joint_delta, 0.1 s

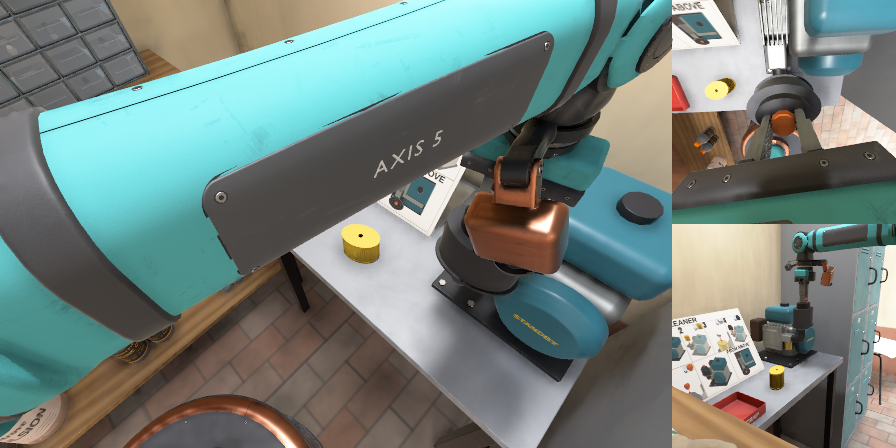R joints 21 1 91 0 88 159, 634 -216 1031, 0 0 -100, 1 -100 0, 30. Camera 336 -225 1363, 44 40 -80, 59 -81 -8

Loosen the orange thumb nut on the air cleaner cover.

R500501499500501179488
